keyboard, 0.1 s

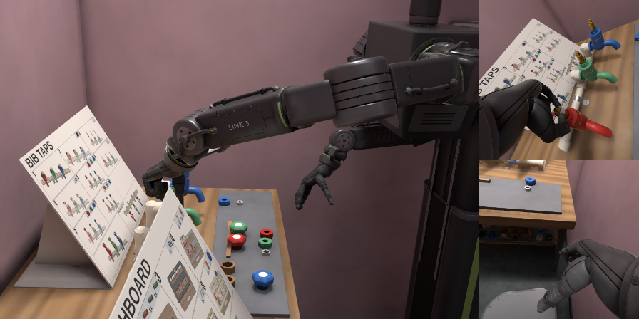R 231 595 1328, 8 84 -53, -88 31 36, 81, tips 13 -10 103, 18 89 104, 3 90 105, -11 90 102, -24 88 86. L -134 422 922, 0 100 0, 77 0 -63, 6, tips 15 -25 90, 15 -51 91, 5 -38 53, -8 -35 47, -18 -35 43. Camera 570, 1 33 94, 100 -3 0

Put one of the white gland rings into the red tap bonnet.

L> f1 x3 thumb 0 2 1 index -1 -4 2
